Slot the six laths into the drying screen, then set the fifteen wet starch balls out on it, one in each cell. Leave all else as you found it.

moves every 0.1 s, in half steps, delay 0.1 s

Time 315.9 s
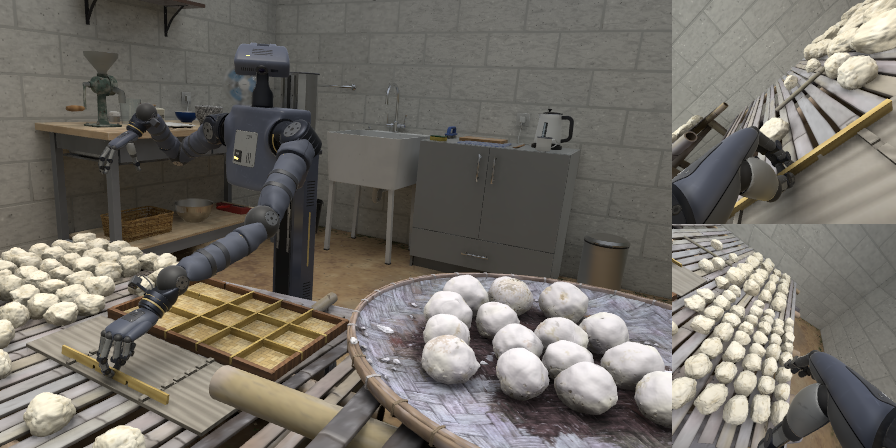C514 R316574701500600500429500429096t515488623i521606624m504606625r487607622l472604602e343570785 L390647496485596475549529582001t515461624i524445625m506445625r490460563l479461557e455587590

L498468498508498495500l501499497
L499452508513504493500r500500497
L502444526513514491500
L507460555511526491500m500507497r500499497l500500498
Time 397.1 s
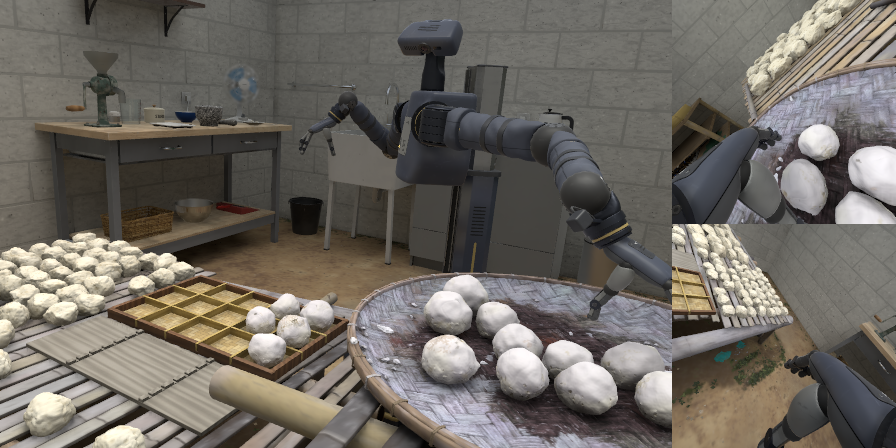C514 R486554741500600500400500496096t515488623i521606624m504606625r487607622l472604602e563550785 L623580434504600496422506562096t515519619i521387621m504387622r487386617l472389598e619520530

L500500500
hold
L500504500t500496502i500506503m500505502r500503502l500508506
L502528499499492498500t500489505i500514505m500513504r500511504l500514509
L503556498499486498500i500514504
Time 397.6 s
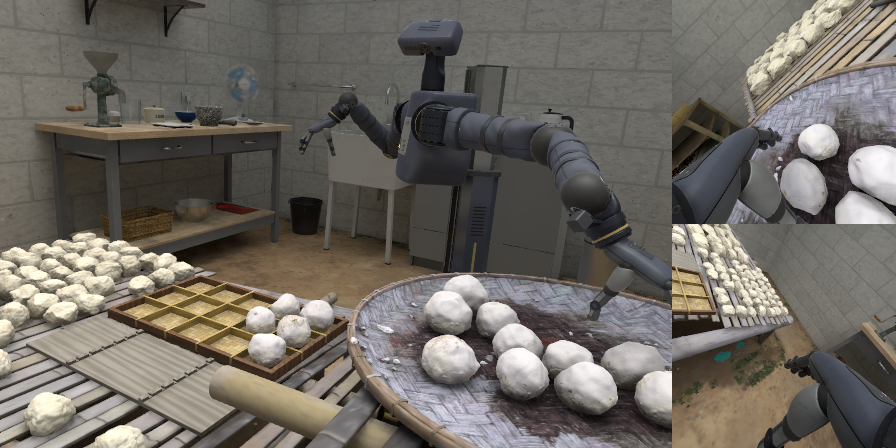C514 R487554741500600500400500496096t515488623i521606624m504606625r487607622l472604602e563550785 L623581434504600496421506561096t515518620i521390622m504389623r487388618l472393601e619520530

L500574497t500491504i500510502m500510502r500510502
L500578497500496500500t500494501i500510500m500512500r500511501l500505502
L500562500t500493501i500513500m500512500r500513500l500507503
L501540502t499493500i500512500m500512500r500513500l500507503
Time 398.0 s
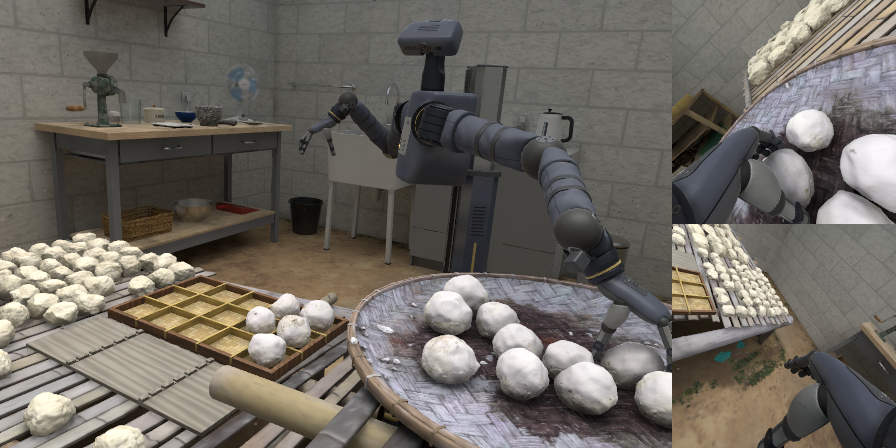C514 R486554741500600500400500496096t515488623i521606624m504606625r487607622l472604602e563550785 L623597434505600496418506556085t516506625i521406625m504405625r487403622l472405607e614527527

L498520501t499488500i500506500m500511500r500511500l500509502
Lt500487500i500506500m500505500r500505500
Lt500497501i499503501m500501500r500505500
Lt500492501i499506500m501503499r500506500l500502500
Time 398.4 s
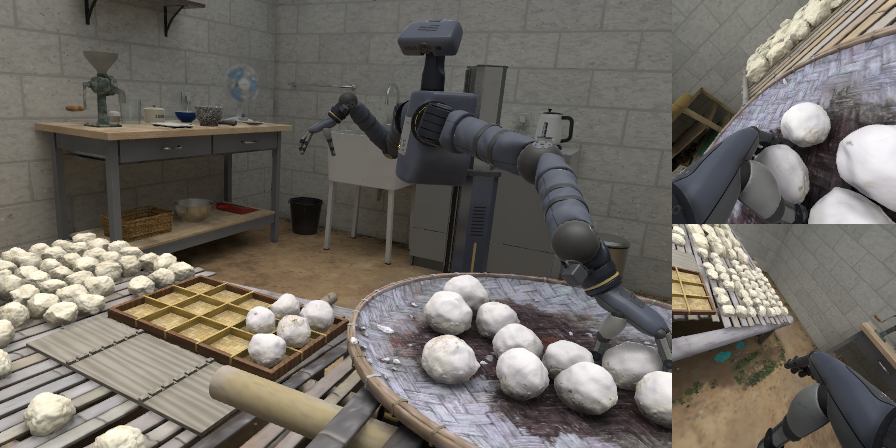C514 R486555741500600500400500496096t515488623i521606624m504606625r487607622l472604602e563550785 L623600434505600496418507556076t515502624i521412625m503410625r487413621l472415609e612530527

Lt500487501i499509500m501505499l500502500
Lt500484501i500510500m501505500
L497502500r501502500
L497488500
L498470501
L501438502r500502500
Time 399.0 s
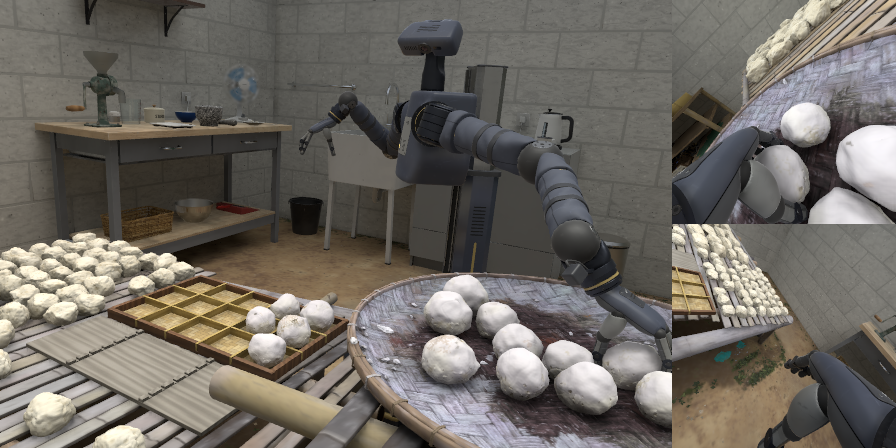C514 R487554741500600500400500496096t515488623i521606624m504606625r487607622l472604602e563550785 L623599434505600496418506556073t515501624i521414625m504412625r487414622l472417609e612529527

L501410502m500504499
L501400502
L501408502
L500444500t500486501
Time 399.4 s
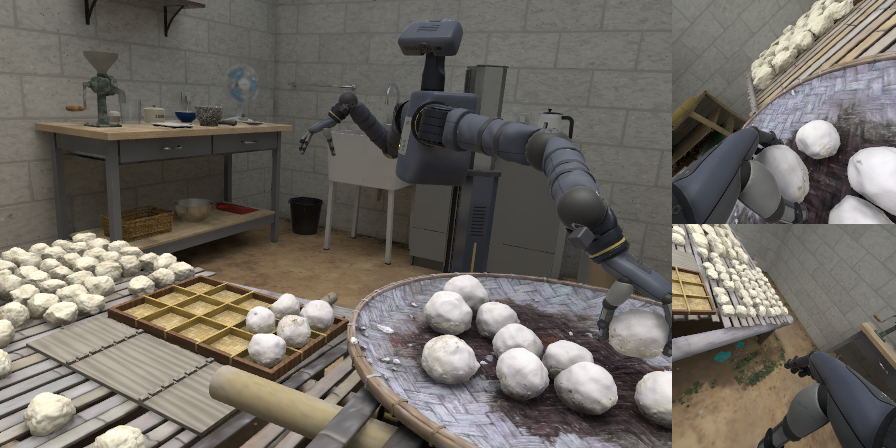C514 R487554741500600500400500496096t515488623i521606624m504606625r487607622l472604602e563550785 L623583434505600496418506556073t515501624i522415625m504412625r487414622l472417609e616521528

hold
L500498500
hold
L495498504500502500500
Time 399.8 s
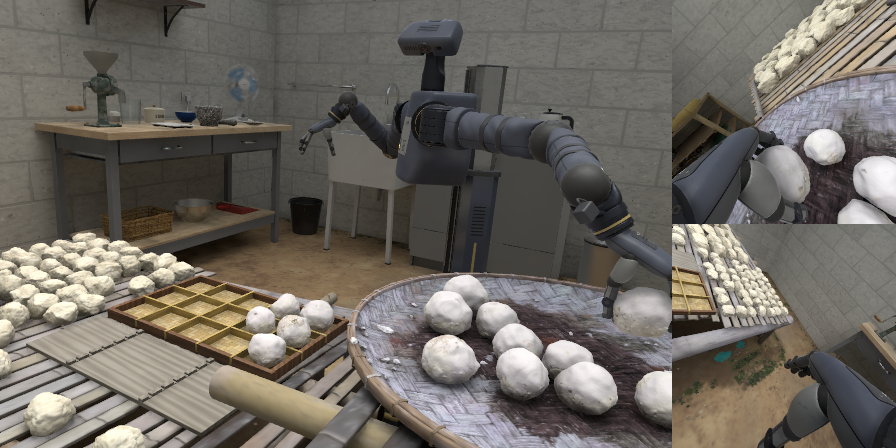C514 R487554741500600500400500496096t515488623i521606624m504606625r487607622l472604602e563550785 L623576434505600496418506557073t516501624i522415625m504412625r487414622l472417609e617518529

L473496508499510498500
L445496514499518498500
L413498521500528500500
L391498528500536500500
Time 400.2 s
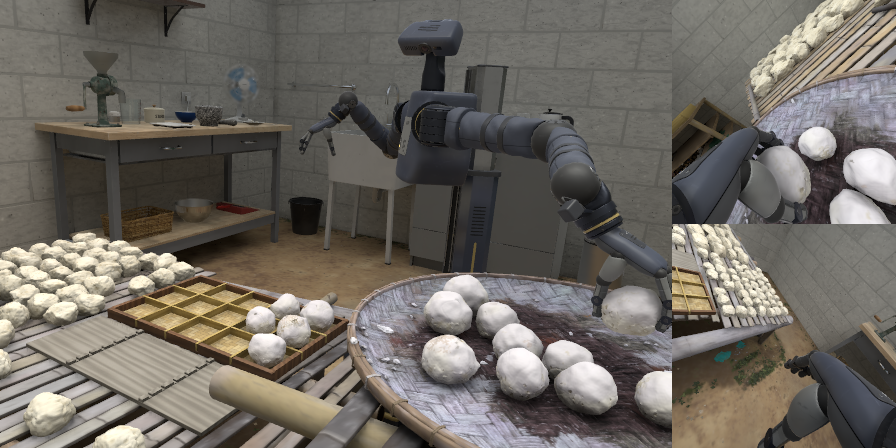C514 R487554741500600500400500496096t515488623i521606624m504606625r487607622l472604602e563550785 L617576435505600495422507562072t516501624i521415625m504412625r487414622l472417609e619518530

L380498537499542498500
L374498543499544498500
L375496548499542498500
L378496551500542500500e500502500
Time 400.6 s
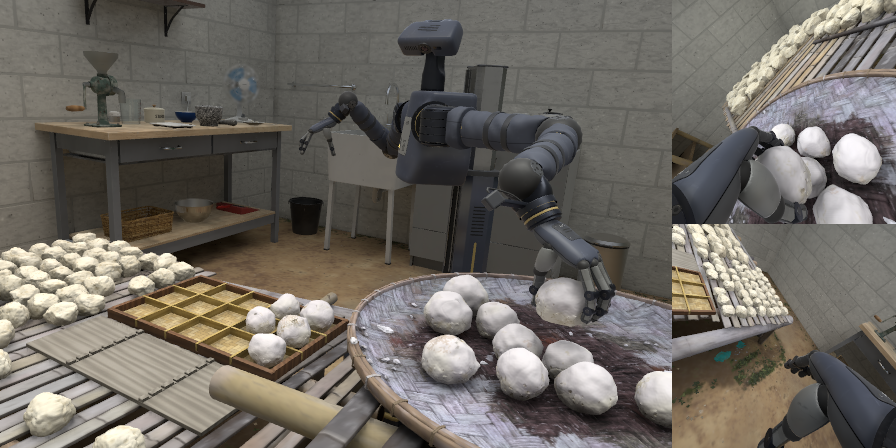C514 R486554741500600500400500496096t515488623i521606624m504606625r487607622l472604602e563550785 L592577442505600493444509582072t516501624i521415625m504412625r487414622l472417609e622516532

L380498557498544501500
L382498560498544501500
L385498563500544500500
L385498567500544500500
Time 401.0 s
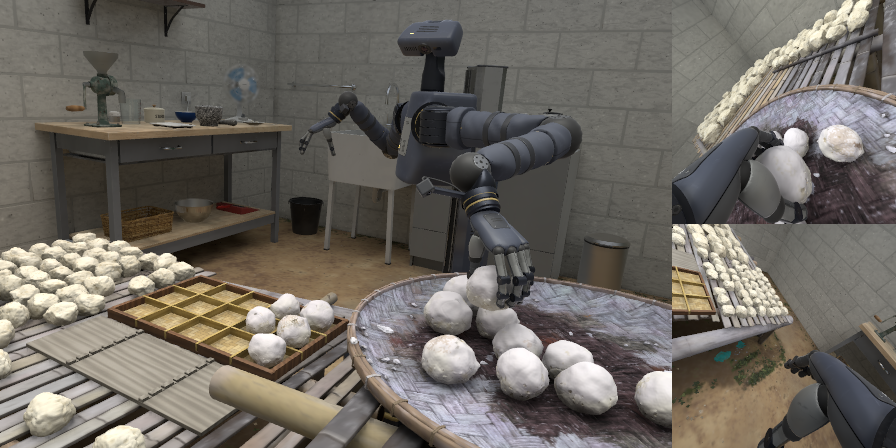C514 R486554741500600500400500496096t515488623i521606624m504606625r487607622l472604602e562550785 L566576454503599490473510596072t516501624i521415625m504412625r487414622l472417609e621515532

L387498569498544501500e482506486
L388498571498544501500
L389498572498544501500
L390500574498544501500
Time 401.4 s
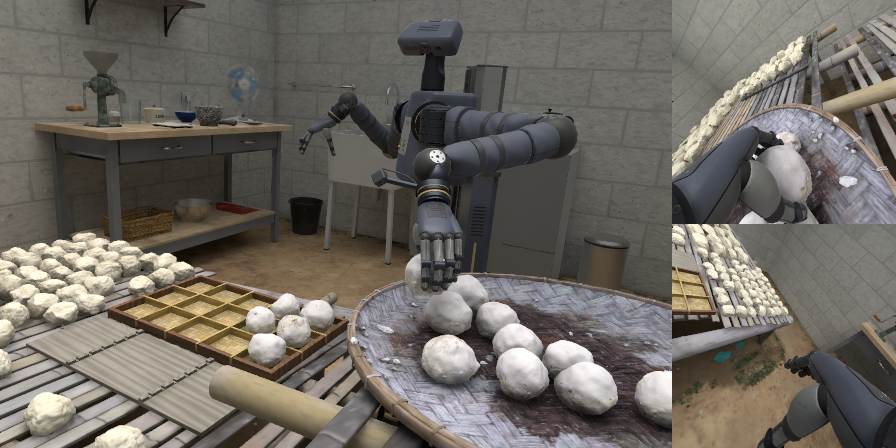C514 R486554741500600500400500496096t515488623i521606624m504606625r487607622l472604602e563550785 L541576469499599488506512599072t516501624i521415625m504412625r487414622l472417609e617515529

L390506574498542501500
L392514573498542501500e448506472
L394528569498542501500e439512469
L395540567498542501500
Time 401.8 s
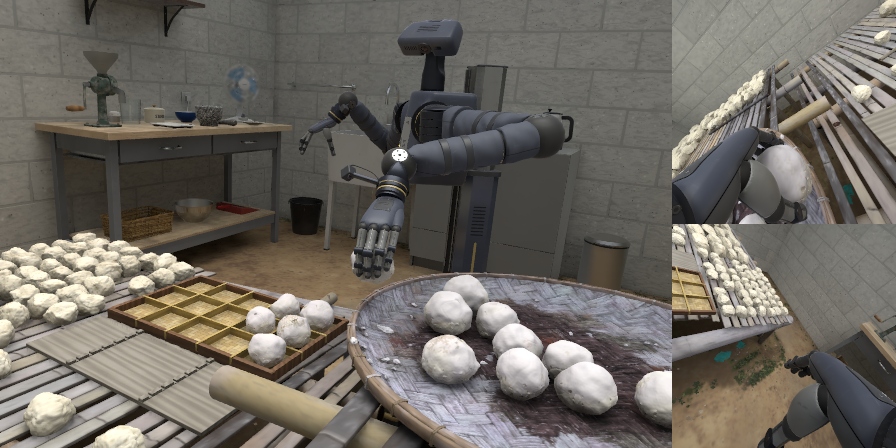C514 R486555741500600500400500496096t515488623i521606624m504606625r487607622l472604602e563550785 L517578485495599488537513592072t516501624i521415625m504412625r487414622l472417609e607515523

L399550565498540501500
L401556565498538501500
L403560564498538501500
L406564562498538501500
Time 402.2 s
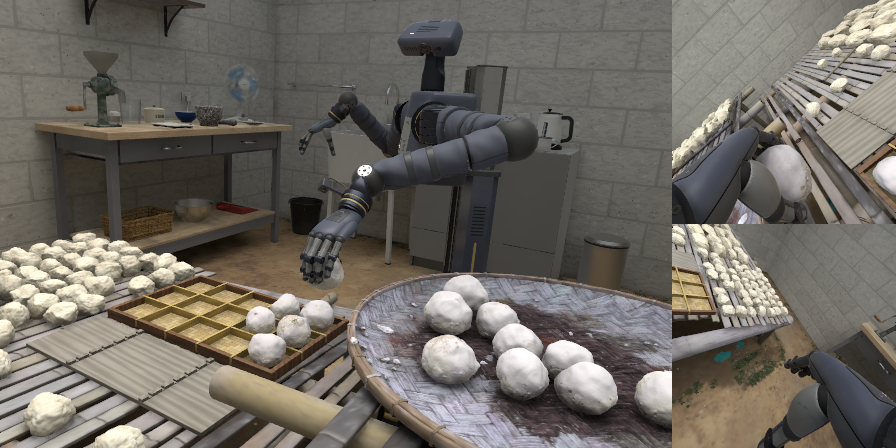C514 R486554741500600500400500496096t515488623i521606624m504606625r487607622l472604602e563550785 L494589499491599489563514577072t516501624i521415625m504412625r487414622l472417609e590517517

L406566562500538503500
L407564563500538503500
L408562568500538503500
L408558570498538501500
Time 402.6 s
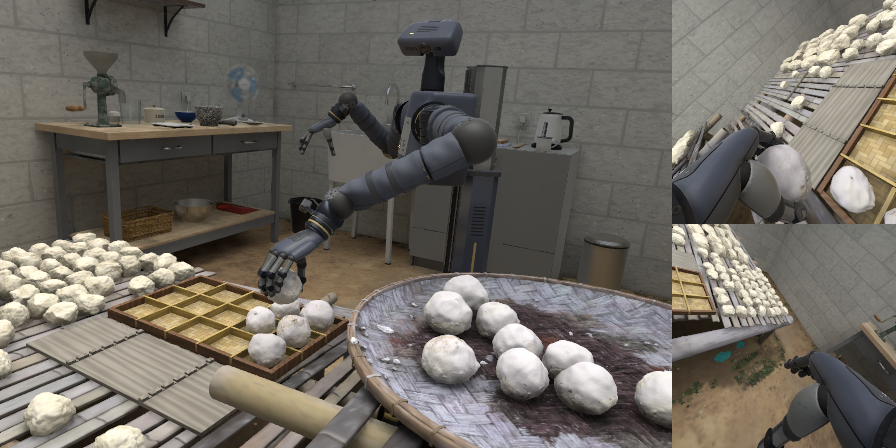C514 R486554741500600500400500496096t515488623i521606624m504606625r487607622l472604602e563550785 L474604513487599491582515555072t516501624i521415625m504412625r487414622l472417609e568520515

L409554575498538501500m500504500e395522520
L412550575500538503500
L421556571500534503500
L438568560500528503500l500501500
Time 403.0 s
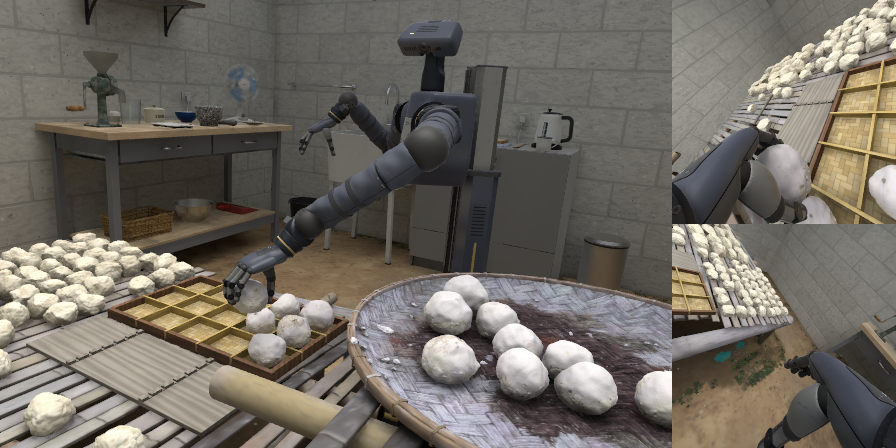C514 R486554741500600500400500496096t515488623i521606624m504606625r487607622l472604602e562550785 L453617529484599495594516530072t516501624i521415625m504412625r487414622l472417609e546525519

L462582536500518503500
L485590514498508501500
L498582501
L502564499
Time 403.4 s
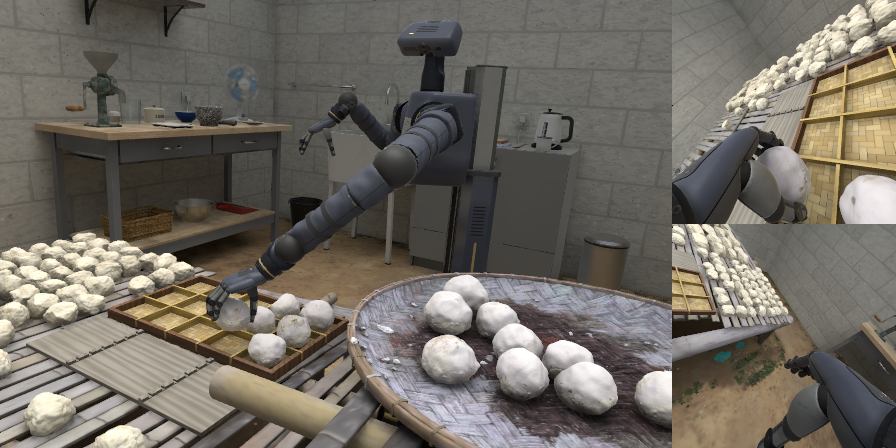C514 R486554741500600500400500496096t515488623i521606624m504606625r487607622l472604602e562550785 L444635538483599497597517515072t516501624i521415625m504412626r487414622l472418609e533538526

L502546499
L502532499
L500516497
hold
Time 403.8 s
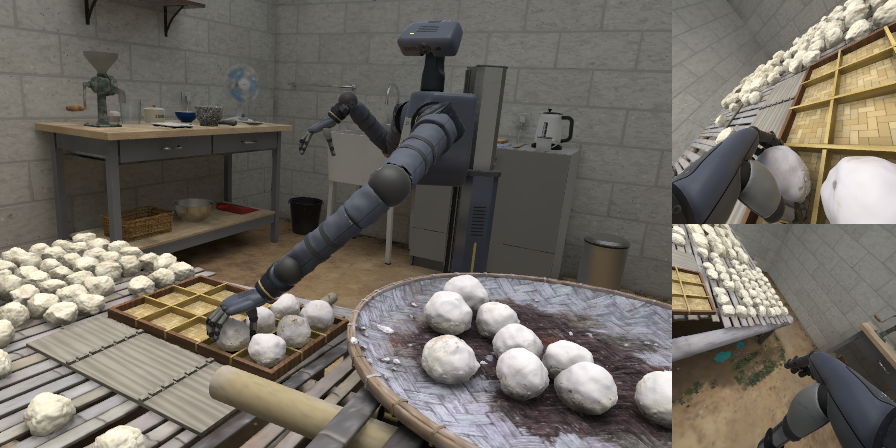C514 R486554741500600500400500496096t515488623i521606624m504606625r487607622l472604602e562550785 L444646538483598497597517515072t516501624i521415625m504412626r487414622l472418609e532547531

L502502499500500500500
L500502500i499508500
L500502500i499507500r500501500l500499500
L500500500t500493501i500500501m500498500r500495500l500493499
L500494500t500505500i500486500m500487500r500484500l500485496
L500474500t500513497i500482498m500480498r500478499l500480493e497474490
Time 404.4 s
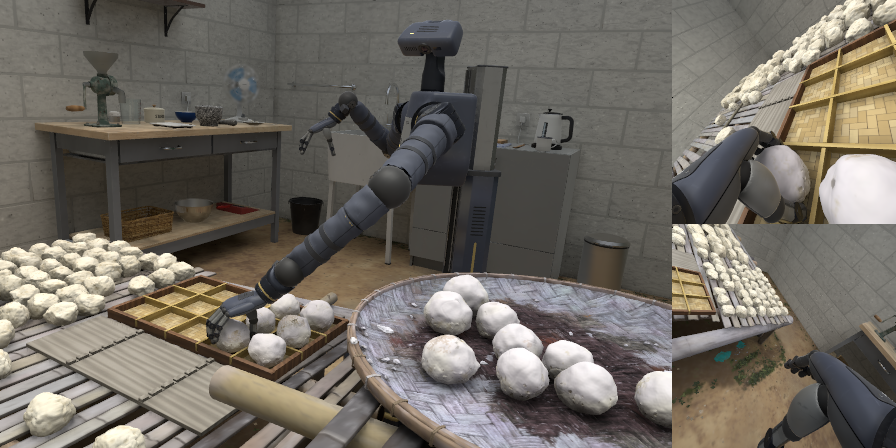C514 R487554741500600500400500496096t515488623i521606624m504606625r487607622l472604602e562550785 L444647538483598497597517515073t516501624i521414625m504411626r487413622l472416609e532548531

L499448498t500515497i500480496m500482498r500483498l501486494
L499420498t500510497m500490498r500490498l500489494
L505402496500498500500i500494499
L524398482502492499500
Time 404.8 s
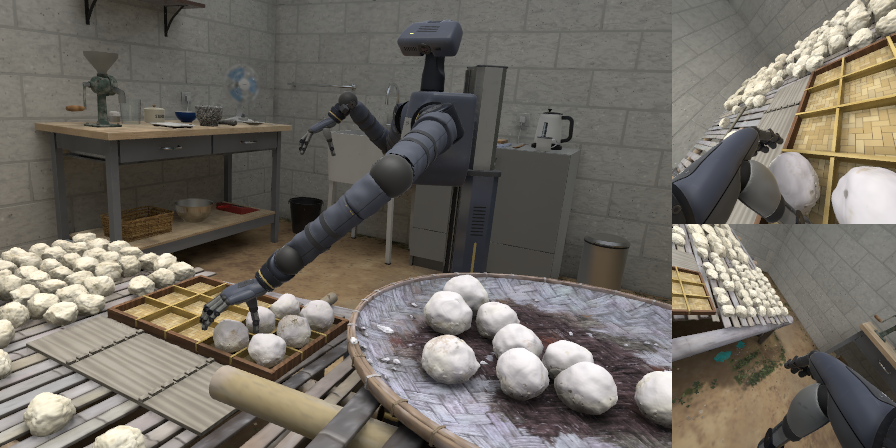C514 R486554741500600500400500496096t515488623i521606624m504606625r487607622l472604602e562550785 L444636538483598497597518515096t515515622i521392623m504391624r487392620l472397602e533539527

L546406462500486497500e561430461
L569422439500480497500e584440461
L586436424502474499500i500501500e597456466
L592442422503472498500
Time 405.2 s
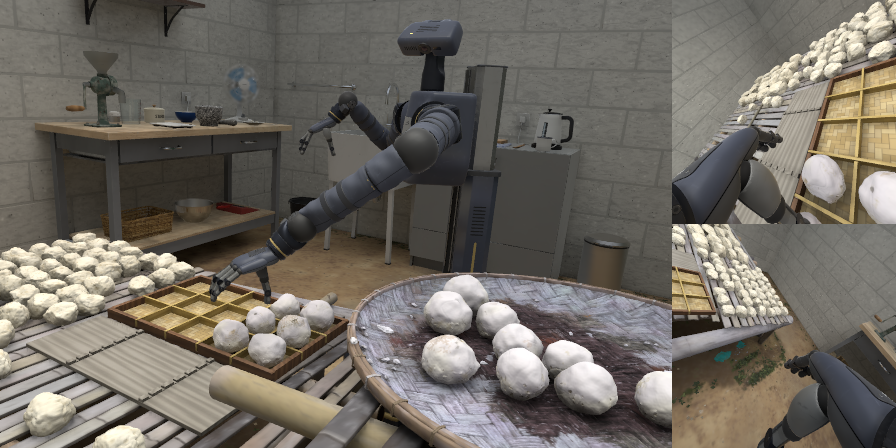C514 R486554741500600500400500496096t515488623i521606624m504606625r487607622l472604602e563550785 L453616530484599495595517525096t515515621i521391623m504390624r487390620l472393600e546525519

L589436425502474496500
L586430424500474497500
L584428426500474497500
L584428426500474497500
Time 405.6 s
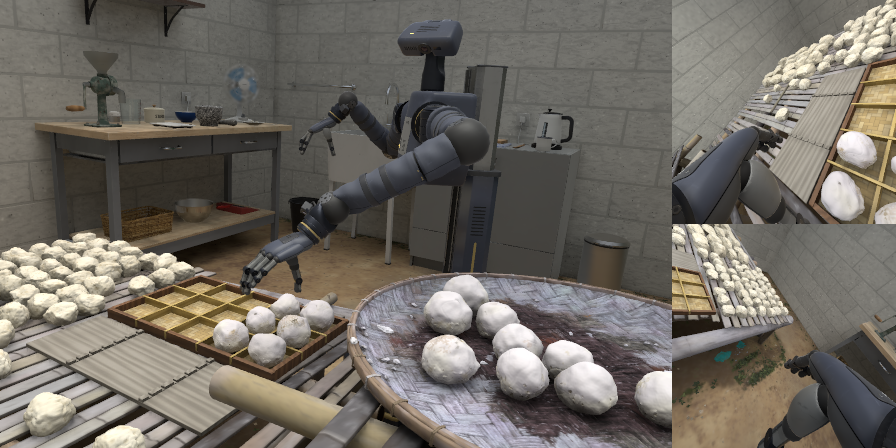C514 R486554741500600500400500496096t515488623i521606624m504606625r487607622l472604602e563550785 L473602513486599493588515544096t515515621i521392623m504390624r487390620l472393600e571519515

L584428426500474497500
L586430424503472498500
L589434422503472498500e587498524
L592440420500472497500e575500526
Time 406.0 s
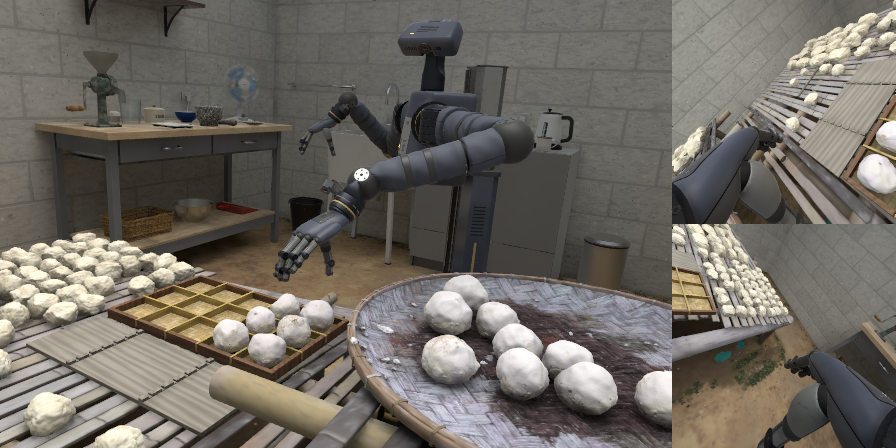C514 R486554741500600500400500496096t515488623i521606624m504606625r487607622l472604602e563550785 L491587497489599492578513561096t515515621i521391623m504390624r487390620l472393600e593518518

L594450418500470497500e569500528
L597466416503470498500
L597480413502470499500
L599492409500468497500
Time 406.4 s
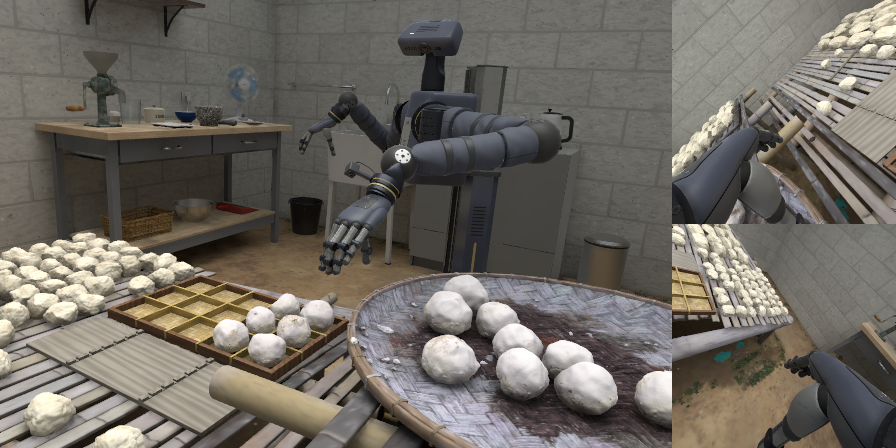C514 R486554741500600500400500496096t515488623i521606624m504606625r487607622l472604602e563550785 L512576479493599492563511577096t515515621i521391623m504390624r487390620l472393600e608518523

L598498407500468497500e528500517
L597500406503468498500e519504511
L597500406502468499500
L595500407502468499500
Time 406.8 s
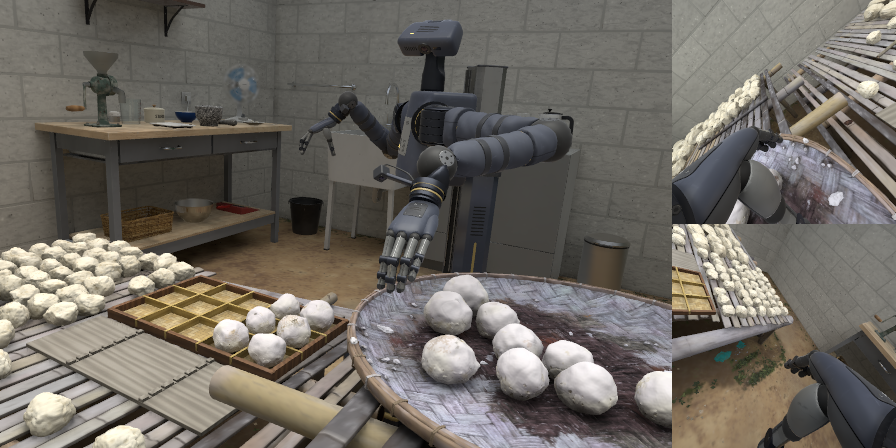C514 R487555741500600500400500496096t515488623i521606624m504606625r487607622l472604602e563550785 L534575459496600492543509590096t515515621i521391623m504390624r487390620l472393600e614517527

L598500407502468499500
L600498411502468499500
L601500415502470499500e487508493
L594504425502472499500e483512491
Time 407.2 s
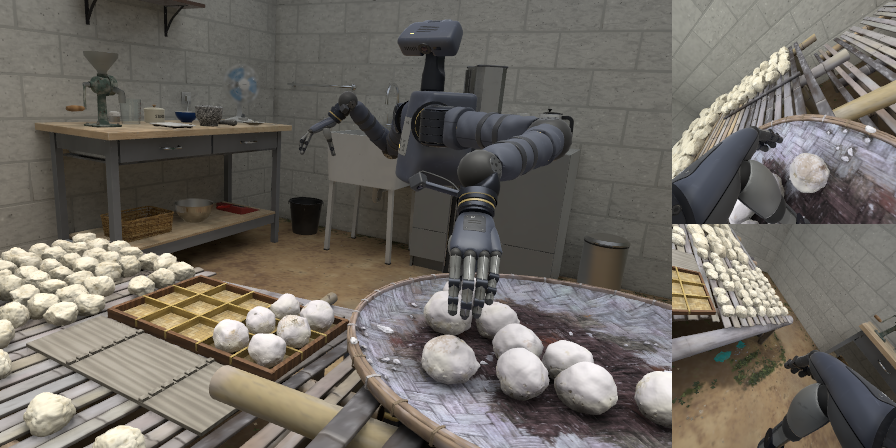C514 R486554741500600500400500496096t515488623i521606624m504606625r487607622l472604602e563550785 L555575439498600494520507598096t515515621i521391623m504390624r487390620l472393600e614517527

L584510438502474499500
L554522461499484498500
L525532481499492498500
L508522494
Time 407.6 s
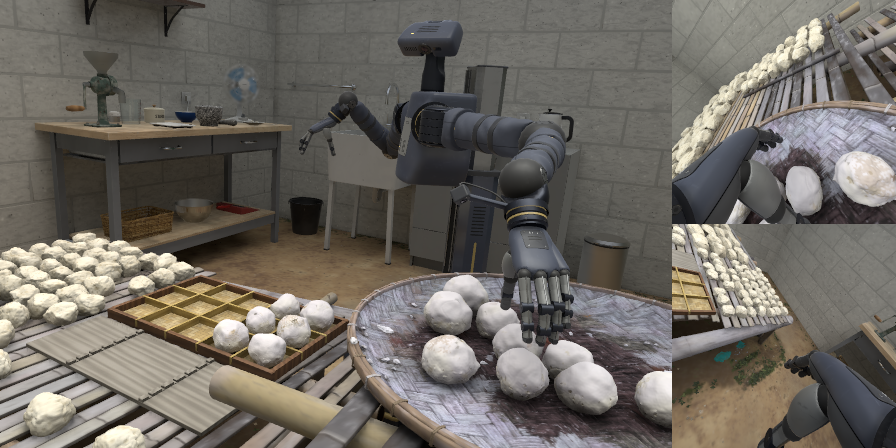C514 R486554741500600500400500496096t515488623i521606624m504606625r487607622l472604602e562550785 L573577426500600495503505600096t515515621i521391623m504390624r487390620l472393600e610519524

hold
hold
hold
L501530502t500493503i500508503m500509502r500509502l500506504
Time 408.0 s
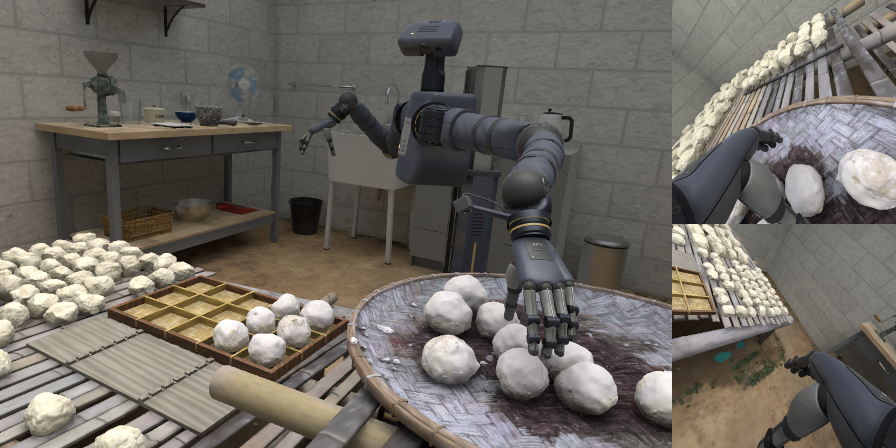C514 R486554741500600500400500496096t515488623i521606624m504606625r487607622l472604602e562550785 L574580425500600495502505600096t515515621i521391623m504390624r487390620l472393600e609520524

L502560503t500490504i500512503m500512502r500513502l500509506
L501576502t500490503m500511501
L501578502t500492501i500510500m500512500r500512500l500505503
L500564500i500511500m500512500r500511500l501506503
